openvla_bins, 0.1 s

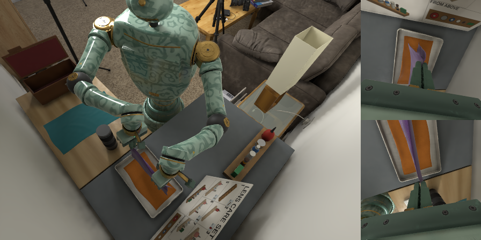R -202 107 817, -18 61 77, -72 46 -53, 2. L -62 240 742, -20 61 77, -71 45 -54, 2. Base. Camera 935, 6 -53 -85

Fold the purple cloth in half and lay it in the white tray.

117 139 121 126 126 129 0 117 139 120 125 126 129 0 128 128 128
